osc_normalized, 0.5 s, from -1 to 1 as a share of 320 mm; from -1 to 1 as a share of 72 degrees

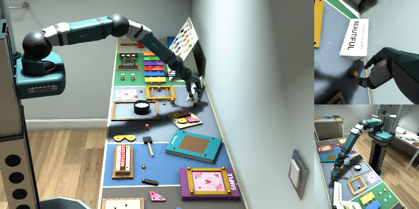R 797 92 62, 14 -27 -95, 87 49 -1, 19, tips 15 23 124, 15 71 126, 7 44 74. Base. Camera 79 -1585 1017, 26 84 -48, 96 -29 1

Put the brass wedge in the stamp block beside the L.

[0.001, 0.000, -0.034, 0.000, 0.000, 0.000, 0.62, 0.000, 0.010, 0.000, 0.000, -0.008, 0.000, 0.000, 0.000, 0.000, 0.000, 0.000, 0.000]
